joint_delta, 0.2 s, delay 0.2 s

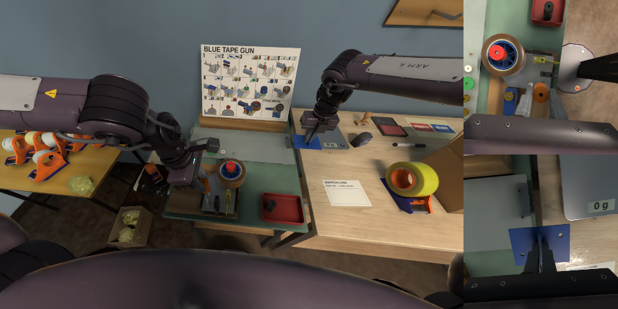R joints 117 30 -132 77 -67 28 -46, 583 -256 980, 0 0 -100, 0 -100 0, 5. L joints 134 53 -120 141 -58 21 -87, 325 111 1033, 2 -26 -96, -100 -4 0, 26. Torso joints 735. Base. Head 6 53. Camera 129 8 1438, 60 6 -80, 10 -100 0

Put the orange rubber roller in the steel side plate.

R500500500500500500500496 L484515485521501474469490 B500500500 E501500
